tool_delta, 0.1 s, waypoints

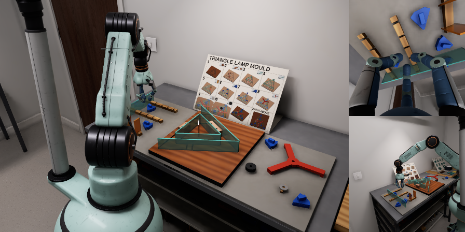R -170 630 1218, 1 100 0, -100 1 1, 19, tips 0 -18 146, 15 9 146, -16 9 147. Base. Camera 756, -2 52 86, 100 5 0

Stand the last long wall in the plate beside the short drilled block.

R462576511499500456499i500500500m500500500 B500500500
